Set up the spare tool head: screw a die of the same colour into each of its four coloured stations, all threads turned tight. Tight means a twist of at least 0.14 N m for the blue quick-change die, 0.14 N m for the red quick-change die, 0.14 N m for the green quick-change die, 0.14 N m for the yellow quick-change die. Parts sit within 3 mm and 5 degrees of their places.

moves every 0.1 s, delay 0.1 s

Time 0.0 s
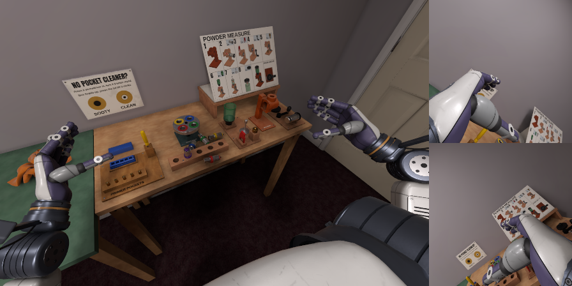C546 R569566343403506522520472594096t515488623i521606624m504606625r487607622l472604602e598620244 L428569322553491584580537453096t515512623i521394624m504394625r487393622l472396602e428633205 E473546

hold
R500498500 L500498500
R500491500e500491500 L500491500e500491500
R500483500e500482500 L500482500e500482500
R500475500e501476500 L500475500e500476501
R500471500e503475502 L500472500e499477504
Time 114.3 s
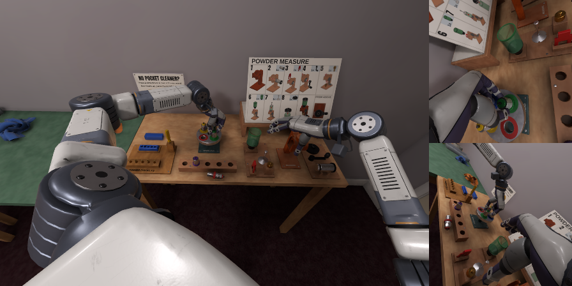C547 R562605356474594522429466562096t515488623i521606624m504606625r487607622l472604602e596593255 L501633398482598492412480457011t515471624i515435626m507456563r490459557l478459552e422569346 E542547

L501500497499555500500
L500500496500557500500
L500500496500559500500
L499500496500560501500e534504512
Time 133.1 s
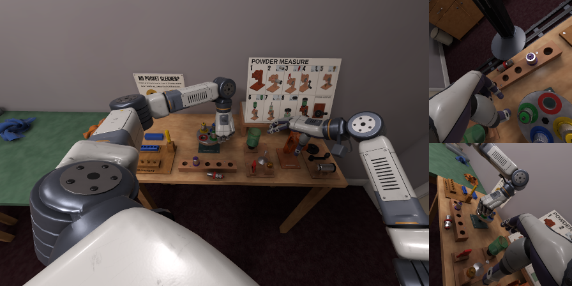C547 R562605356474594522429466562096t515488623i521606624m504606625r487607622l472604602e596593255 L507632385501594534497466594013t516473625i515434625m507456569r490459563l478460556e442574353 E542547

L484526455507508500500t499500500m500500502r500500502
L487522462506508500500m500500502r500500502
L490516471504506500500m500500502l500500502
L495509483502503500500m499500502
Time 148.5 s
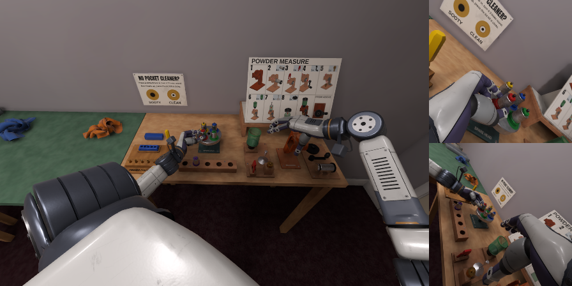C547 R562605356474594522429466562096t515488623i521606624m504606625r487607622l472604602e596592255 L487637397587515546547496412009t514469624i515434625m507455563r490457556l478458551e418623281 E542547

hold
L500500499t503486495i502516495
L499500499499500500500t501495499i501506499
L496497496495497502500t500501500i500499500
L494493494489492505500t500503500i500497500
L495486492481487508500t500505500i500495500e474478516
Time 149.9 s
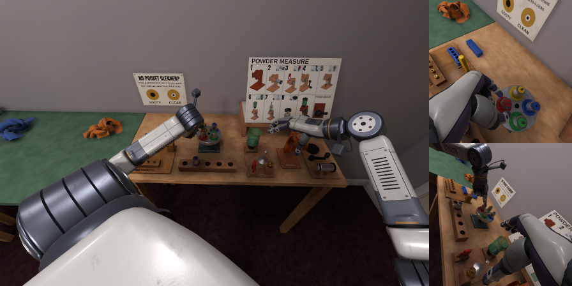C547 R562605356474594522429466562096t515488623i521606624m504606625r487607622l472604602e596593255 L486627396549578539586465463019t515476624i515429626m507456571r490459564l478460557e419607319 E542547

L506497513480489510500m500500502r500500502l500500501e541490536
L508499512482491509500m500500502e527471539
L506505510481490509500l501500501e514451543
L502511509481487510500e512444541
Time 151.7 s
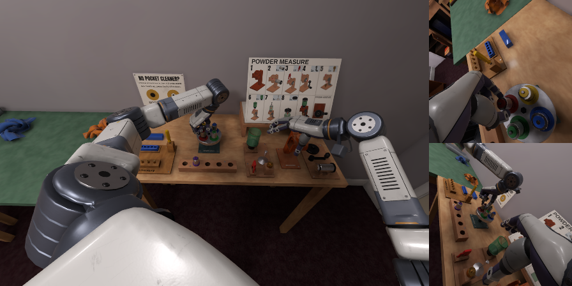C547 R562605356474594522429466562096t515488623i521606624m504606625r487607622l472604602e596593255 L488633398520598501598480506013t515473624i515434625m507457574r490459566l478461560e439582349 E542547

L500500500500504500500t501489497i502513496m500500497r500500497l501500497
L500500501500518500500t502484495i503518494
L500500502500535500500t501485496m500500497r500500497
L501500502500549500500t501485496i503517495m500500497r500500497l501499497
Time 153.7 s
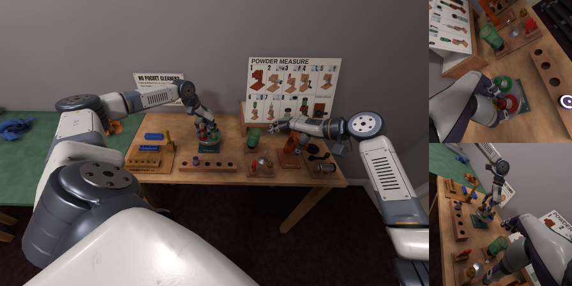C546 R562605356474594522429466562096t515488623i521606624m504606625r487607622l472604602e596592255 L489633398480598498403480489012t515472624i515435625m507455563r490457556l478458551e417568343 E542547

L499500498500559500500
L499501498500559500500
L499500498500560500500
L498500499500560501500t500491498i502510498
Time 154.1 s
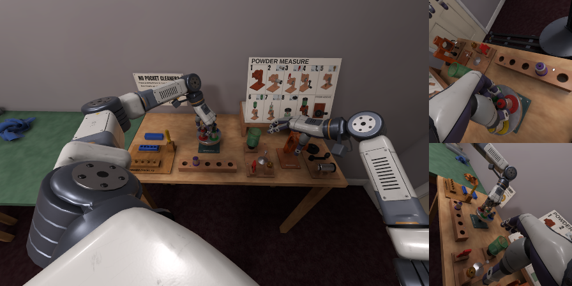C547 R562605356474594522429466562096t515488623i521606624m504606625r487607622l472604602e596592255 L488633398485598513424480562012t515472624i515435625m507455563r490457556l478458551e429573348 E542547

L498500499500559501500t500489497i502511497e529499511
L498500500500558501500t500487496i502513496m500500499
L498500500500552501500t500485496i502514496
L498500500500542500500t500484496i502516495
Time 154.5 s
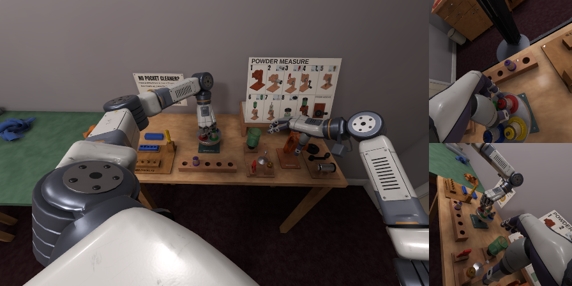C547 R562605356474594522429466562096t515488623i521606624m504606625r487607622l472604602e596592255 L488633398499598520492480598012t516472624i515436625m507455563r490457556l478458551e440574352 E542547

L499500500500524500500i503516495
Lt500485496i503515495
Lt500490497i502510497r500499499
Lt499494498i501507498
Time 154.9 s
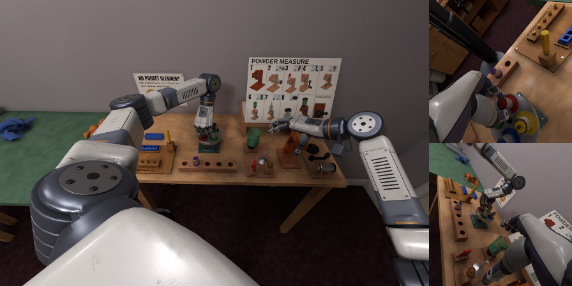C547 R562605356474594522429466562096t515488623i521606624m504606625r487607622l472604602e596592255 L488633398506598518530481594011t516472624i516436625m507455562r490457556l478458551e443574353 E542547

Li500506498
Lt499497499i500503499r500501500
L500499500501498500500t501500500i501500500
L501499500501486500500t501502500i501498500
L501498500500470500500t500502500
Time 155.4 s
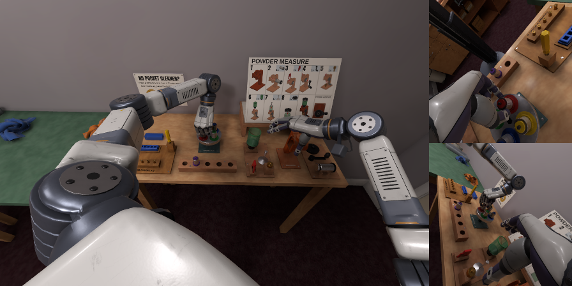C547 R562605356474594522429466562096t515488623i521606624m504606625r487607622l472604602e596593255 L488633398506598519529480594013t515473624i515435625m507455562r490458556l478458551e442574353 E542547

L501499501500455500500t500501500i500499500
L501499501500446500500e481499494
L502499501500442500500
L502499501500441499500
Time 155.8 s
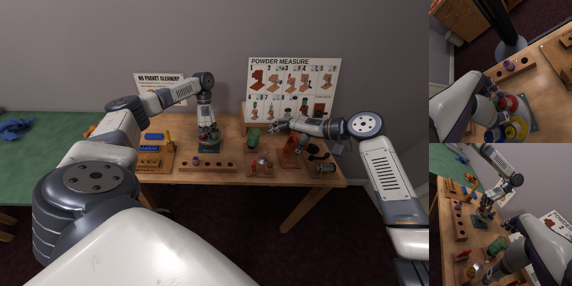C547 R562605356474594522429466562096t515488623i521606624m504606625r487607622l472604602e596593255 L488633398495598519477480595016t516475624i516433625m507455562r490458556l478458551e438574352 E542547

L501500501500440499500
L501500501500441499500
L501500501500440500500
L501500502500440500500e467481486
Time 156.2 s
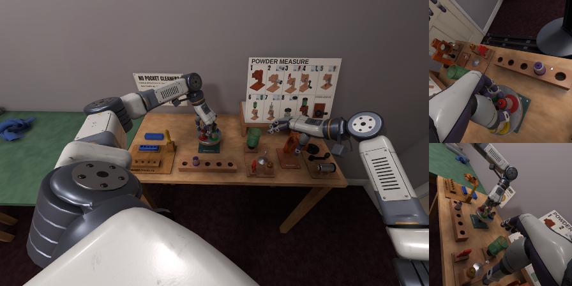C547 R562605356474594522429466562096t515488623i521606624m504606625r487607622l472604602e596593255 L488632398482598509415480549016t516475624i516433625m507455562r490458556l478458551e427573347 E542547

L500500502501443499500m500501502r500500502l500501501
L500499502501444499500
L500500501500446499500l500500501
L499500501500447499500m500500501l500500501
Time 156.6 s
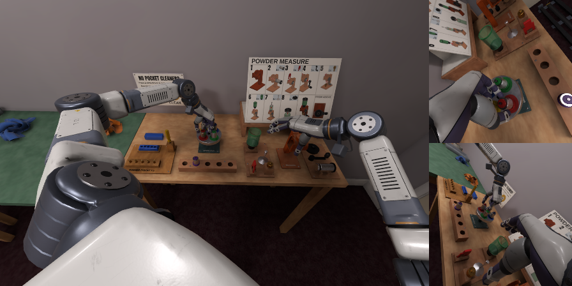C546 R562605356474594522429466562096t515488623i521606624m504606625r487607622l472604602e596593255 L488632398480598495406480473016t516475624i516433625m507456564r490458558l478459552e416566343 E542547

L499500501500448500500m500500504r500500502l501501503
L499500501500447500500
L499500501500446500500
L498500501500444500500r500501501
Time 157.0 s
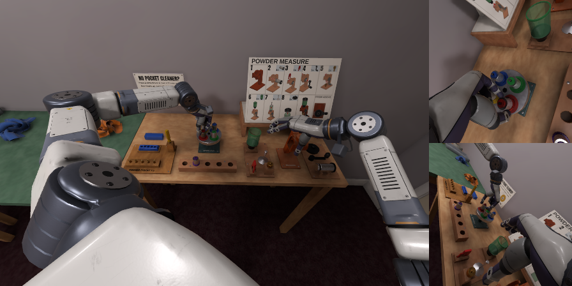C546 R562605356474594522429466562096t515488623i521606624m504606625r487607622l472604602e596592255 L488632398489598483447480418016t516475624i516433625m507456567r490458560l478460554e413564341 E542547

L498500501500442500500i499500500r500501501
L498500500500440500500
L499500500500440500500
L499501499500440500500m500500501r500500501l500500501
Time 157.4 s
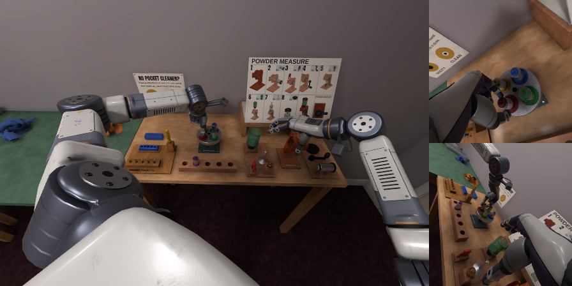C547 R562605356474594522429466562096t515488623i521606624m504606625r487607622l472604602e596592255 L488632398504598480519480404016t516475624i515432625m507456568r490459561l479460555e418569343 E542547

L499501499500440500500m499500502r500500502l500500502e531518511
L499501498499440501500r500501503l501501502
L499501498499442501500t499500500m500500502r500501503l501501502
L500502497499447500500m500500502r500501503l500500502
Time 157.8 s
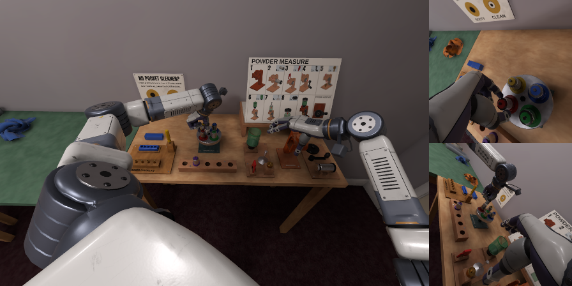C547 R562605356474594522429466562096t515488623i521606624m504606625r487607622l472604602e596593255 L488632398517598490584480449016t516475624i515432625m506457570r490459563l478461557e429577347 E542547

L500502498500456500500m500500502r500500502l500500502
L500501498500473500500m500500502
Lm500500502
L500500500499498500500m500500502
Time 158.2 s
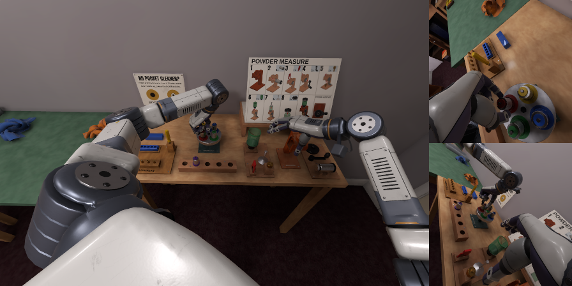C547 R562605356474594522429466562096t515488623i521606624m504606625r487607622l472604602e596593255 L488633398520598502598480505016t515475624i515432625m506457572r490460566l479461559e438582349 E542547

Lm500500502
L501500500500500500500
hold
L500500500
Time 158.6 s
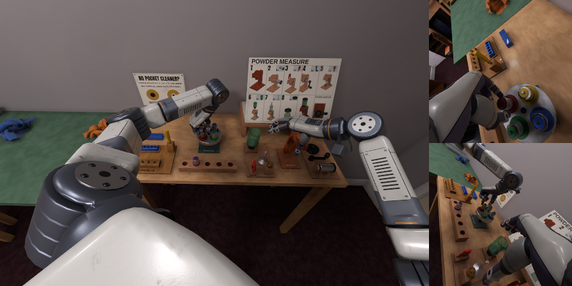C547 R562605356474594522429466562096t515488623i521606624m504606625r487607622l472604602e596593255 L488633398520598501598480507016t515475624i515432625m507457574r490460566l479461559e439582349 E542547

Lt500495500i500505500
L500500500500501500500
Li500505500
L500500500500502500500i501504499
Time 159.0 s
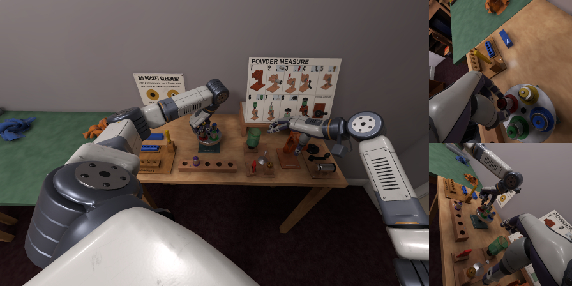C546 R562605356474594522429466562096t515488623i521606624m504606625r487607622l472604602e596593255 L488633398520598502598480506013t515473624i515434626m507457574r490460566l479461559e439582349 E542547

L500500501500511500500t501491498i502510497m500500498r500500498l500499499
L500501501500527500500t502485495i503516494m500500497r500500497l501500497e486490499
L500500502500543500500t501484495i502518494m500500497
L501500502500552500500t501483495m500500497r500500497l501499497
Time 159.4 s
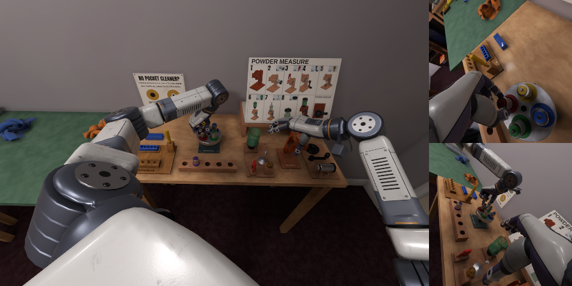C547 R562605356474594522429466562096t515488623i521606624m504606625r487607622l472604602e596593255 L488633398520598498598480490011t515471624i515435625m507457572r490460564l479461558e436581349 E542547

L502500502500557500500i503517495m500500497r500500497l501499498
L502500502500559500500m500500497l500500498
L502500501500559500500m500500497r500500497l500500498
L502500501500559499500
